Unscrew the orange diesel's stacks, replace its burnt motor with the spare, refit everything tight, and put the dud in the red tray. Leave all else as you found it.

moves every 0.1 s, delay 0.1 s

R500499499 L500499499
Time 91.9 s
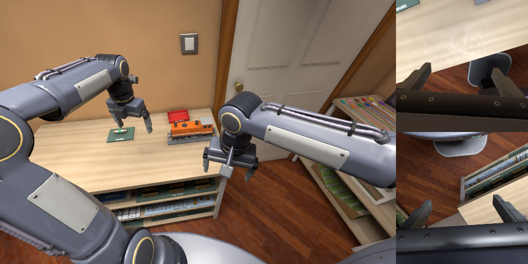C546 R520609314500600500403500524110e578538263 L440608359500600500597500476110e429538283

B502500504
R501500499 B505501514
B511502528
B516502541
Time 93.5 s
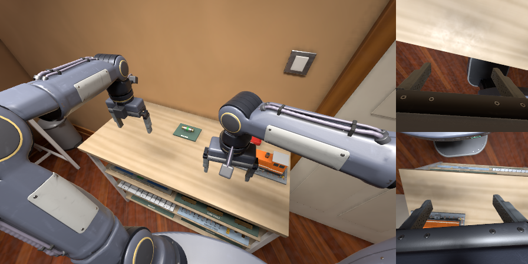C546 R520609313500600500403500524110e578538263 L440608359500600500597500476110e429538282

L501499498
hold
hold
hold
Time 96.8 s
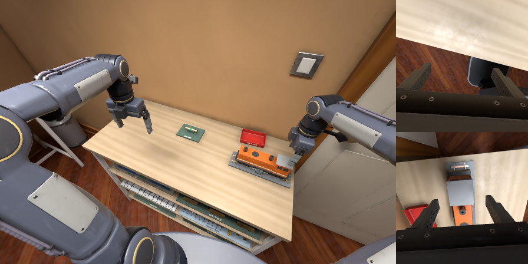C546 R590630346500600500458500409084e602553270 L440608359500600500597500476110e429538282

hold
hold
R499512501
R498525503
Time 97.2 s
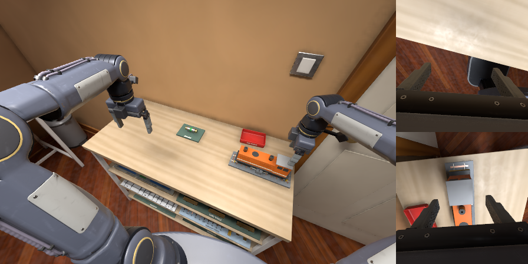C546 R589631346500600500458500409084e602554271 L440608359500600500597500476110e429538283

R498537503
R499539501
R500533500501501500500
R500523499
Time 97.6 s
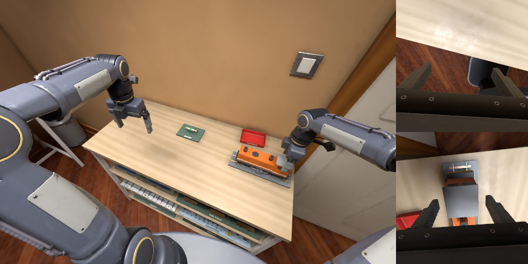C546 R589647347500600500458500409084e604558276 L440608359500600500597500476110e429538282

R500510499
R500503499
hold
R500499499500500500467
hold
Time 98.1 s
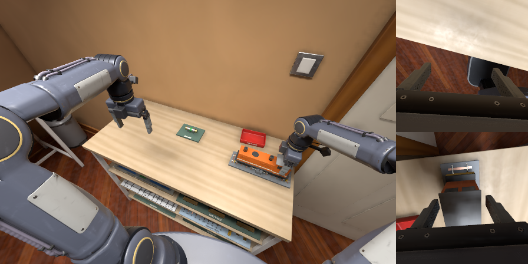C546 R589650347500600500458500409084e605559277 L440608359500600500597500476110e429538282

hold
hold
hold
hold
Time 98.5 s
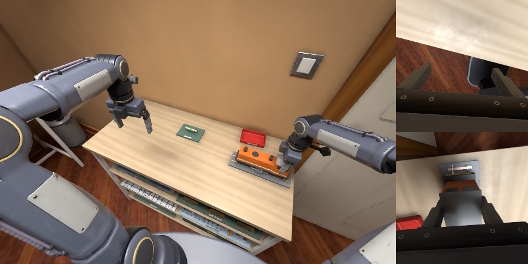C546 R589650347500600500458500409059e605559277 L440608359500600500597500476110e429538282

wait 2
R500489499
R500479499
R499470499
R499468499
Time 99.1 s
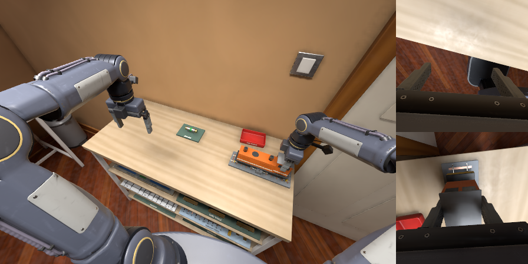C546 R589644347500600500458500409059e603557274 L440608359500600500597500476110e429538282

R500466499e497494493
R500467500
R501473504
R502481511
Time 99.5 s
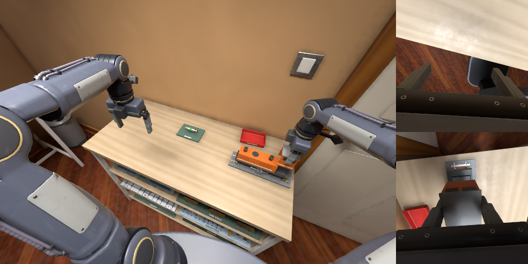C546 R589630347500600500458500409059e602554272 L440608359500600500597500476110e429538283

R505497524
R507511535
R507524539
R506532537
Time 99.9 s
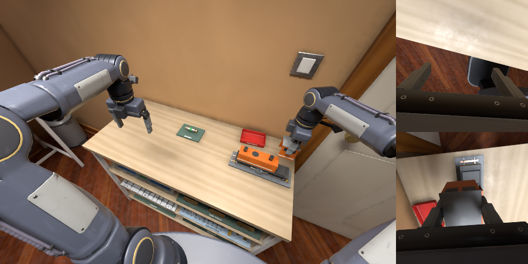C546 R591631359500600500458500409059e602562284 L440608359500600500597500476110e429538282

R505539529
R505545523
R503544515
R501541508
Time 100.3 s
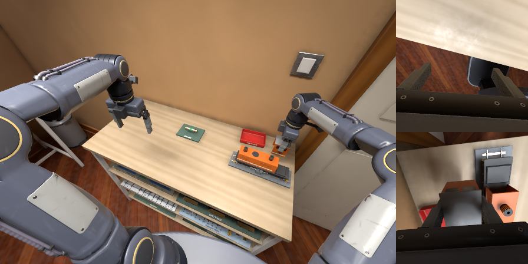C546 R593648371500600500458500409059e602573296 L440608359500600500597500476110e429538282

R501531503e505518509
R501521500
R500511499
R500504499500500500517
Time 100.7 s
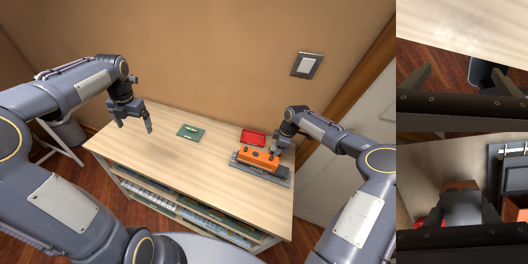C546 R593660372500600500458500409059e603578298 L440608359500600500597500476110e429538282

hold
hold
hold
hold
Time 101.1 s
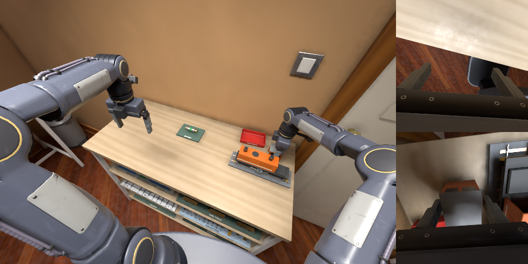C546 R594661372500600500458500409076e603579298 L440608359500600500597500476110e429538282

hold
R499487499
R499473499500501500460
R499463498500510500460
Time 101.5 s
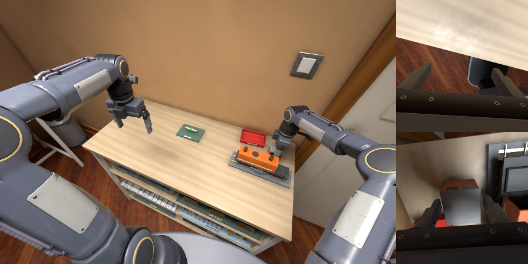C546 R593656372500600500457500410076e602576297 L440608359500600500597500476110e429538282

R498463497500521500460
R496470494500536500500
R493480491500549500500
R492488489500555500467
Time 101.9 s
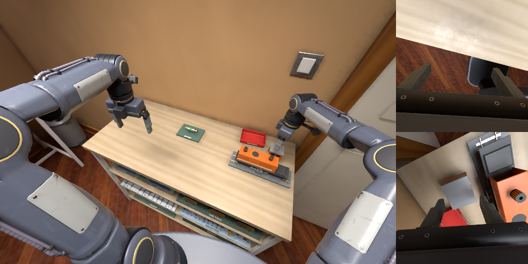C546 R592644370500600500420500440048e599568294 L440608359500600500597500476110e429538282

R491491488500557500500e492485493
R492493489500555500500e493487493
R492494489500556500500
R492494489500556501500
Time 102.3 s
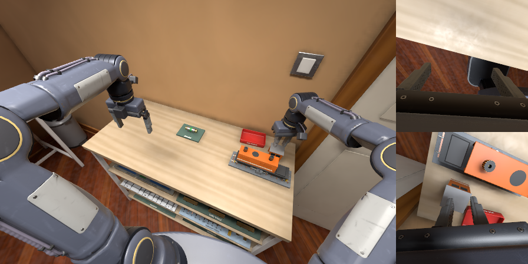C546 R588641366501600500402500518030e595561290 L440608359500600500597500476110e429538282

R492495489500556501500
R492495489500556500500
R491496489500556500500
R491496488500556500500
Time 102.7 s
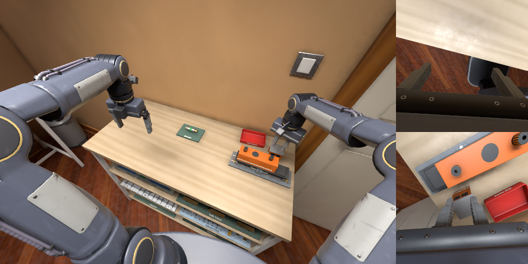C546 R585639362500600500446500584030e589555287 L440608359500600500597500476110e429538282

R491497488500555500500e490490493
R490497488500556500500
R490498487500556500500
R490498487500552500500
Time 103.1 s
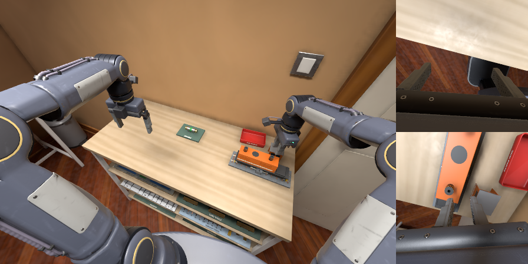C546 R581638357500600500524500597030e584550284 L440608359500600500597500476110e429538282

R491499487500547500500
R492501489501537500500
R494502492501526500500
R497501495500513500500
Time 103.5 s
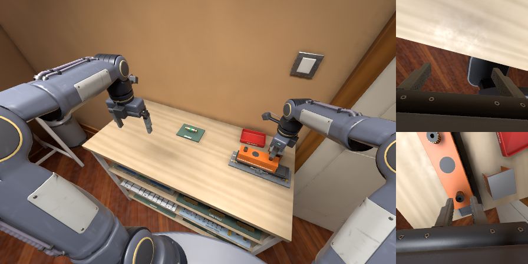C546 R577638353500600501571499570030e580546281 L440608359500600500597500476110e429538282

hold
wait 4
R501500499
hold
hold
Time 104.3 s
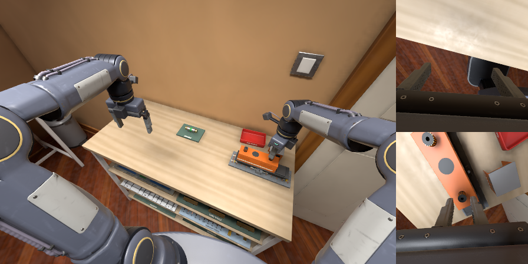C546 R577639352500600500573500568030e579546281 L440608359500600500597500476110e429538282

hold
R500507499
R500515499
R501517499500500501500
R501514499
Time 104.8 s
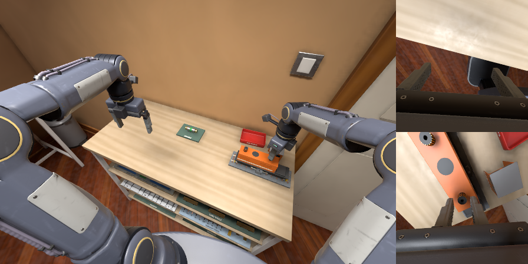C546 R577643352500600500573500568030e580548283 L440608359500600500597500476110e429538282

R500508499
hold
hold
R500499499500500500471
hold
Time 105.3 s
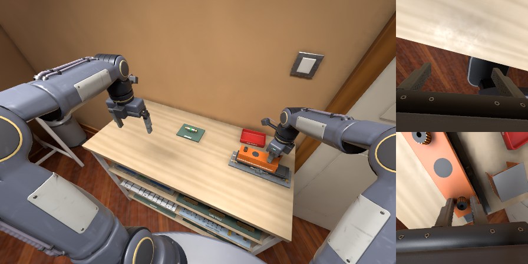C546 R577646352500600500573500568030e580548284 L440608359500600500597500476110e429538282

hold
hold
hold
hold
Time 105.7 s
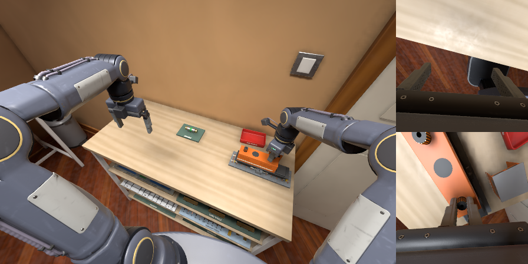C546 R577646352500600500573500568016e580548284 L440608359500600500597500476110e429538282

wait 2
R500499499500475500500
R500499499501450500500e515505499
R500499499501439500500
R500499499500439500500
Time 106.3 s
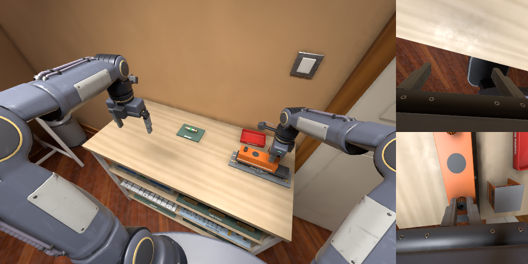C546 R577646352500600500526500596016e584550283 L440608359500600500597500476110e429538282

R500499499500437500500
R500499499500439500500
R500499499500439500500
R500499498500438500500e516509499
